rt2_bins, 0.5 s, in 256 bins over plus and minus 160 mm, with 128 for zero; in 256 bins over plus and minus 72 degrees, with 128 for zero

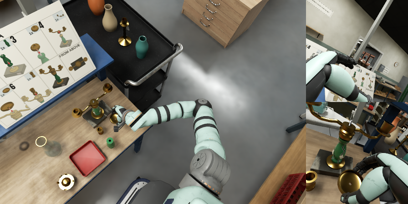R 459 -253 977, 17 27 -95, 84 -54 0, 47, tips 13 8 104, 20 68 105, 5 68 105. L 433 228 1434, -3 -100 -6, -96 4 -27, 81, tips 13 10 103, 18 -89 104, 3 -89 105. Base. Camera 188 -22 1952, 17 -39 -91, -80 -59 11

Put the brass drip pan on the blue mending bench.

0 95 124 60 127 129 126 152 128 128 128 128 128 128 128 128 128 128 128 128 128 128 128 0 128 128 128 128 128 128 128 128 128 128 128 128
